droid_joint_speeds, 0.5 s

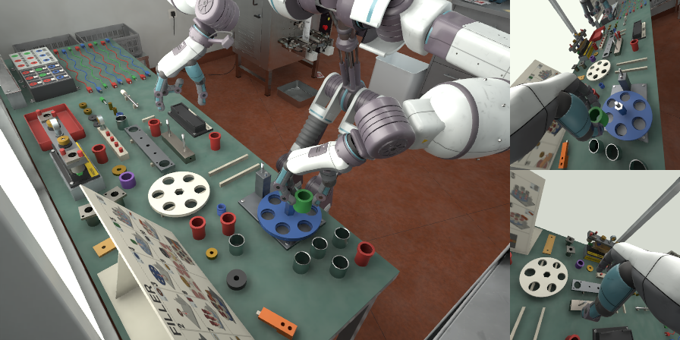R joints 132 29 -104 118 66 -90 110, 659 -1 225, 0 -1 -100, 94 -34 0, 61, tips 21 3 153, 21 113 154, 9 55 92. L joints 76 86 -54 114 105 -56 -31, 588 415 157, 0 1 -100, -61 80 1, 32, tips 21 -30 153, 34 -83 155, 9 -82 154. Torso joints 468. Base. Camera 1019 753 710, -48 -57 -67, -78 62 3

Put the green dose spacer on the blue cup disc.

[0.00, 0.00, 0.00, 0.00, 0.00, 0.00, 0.00, 0.49, 0.000, 0.000, 0.000, 0.000, 0.000, 0.000, 0.000, 0.000, 0.000, 0.19, -0.02, -0.21, 0.18, -0.02, 0.02, 0.01, 0.85, -0.001, 0.002, 0.001, 0.001, -0.002, 0.001, 0.001, -0.003, 0.002, -0.001, 0.000, 0.000, 0.000]
